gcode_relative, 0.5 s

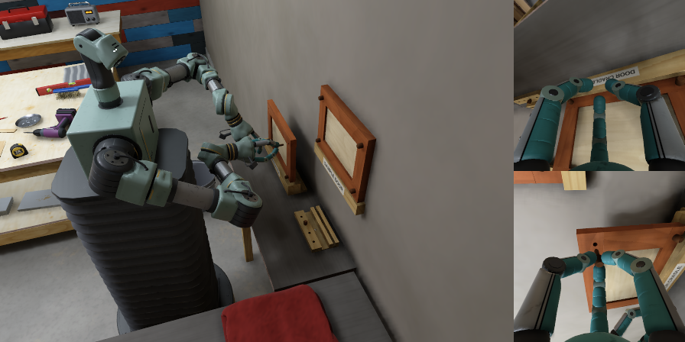R 503 102 1028, 95 25 -17, -27 47 -84, 9, tips 0 -13 146, 11 6 146, -11 6 146. L 438 234 909, 41 -16 -90, -16 96 -24, 19, tips 0 18 147, 16 -9 147, -15 -8 146. Base. Camera 366 -965 1841, 5 76 -65, 99 -11 -5

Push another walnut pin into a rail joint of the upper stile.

T1 G91 G1 X2.9 Y0.8 Z0.4 A0.0 B-0.2 C0.3 S0.0
T2 G91 G1 X-0.5 Y0.1 Z-0.3
